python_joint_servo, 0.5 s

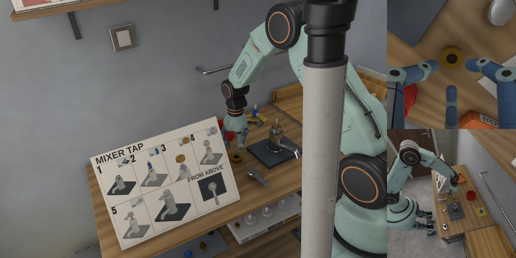R joints -5 32 103 -1 36 -98, 482 43 78, 1 0 -100, -24 97 0, 45, tips 0 -30 146, 27 16 146, -26 15 146. Torso joints 276. Base. Camera -293 495 777, 78 -28 -56, -41 -91 -11
arm.servo_j([-0.086, 0.562, 1.800, -0.018, 0.635, -1.719])
arm.gripper.move(0.045)
arm.move_thumb(0.000, -0.030, 0.146)
arm.move_index(0.027, 0.016, 0.146)
arm.move_middle(-0.026, 0.015, 0.146)
torso.move(0.276)
base.move(0.000, 0.000, 0.000)

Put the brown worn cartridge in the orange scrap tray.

arm.servo_j([0.035, 0.348, 1.805, 0.013, 0.848, -1.458])
arm.gripper.move(0.029)
arm.move_thumb(0.000, -0.026, 0.147)
arm.move_index(0.022, 0.013, 0.146)
arm.move_middle(-0.022, 0.012, 0.146)
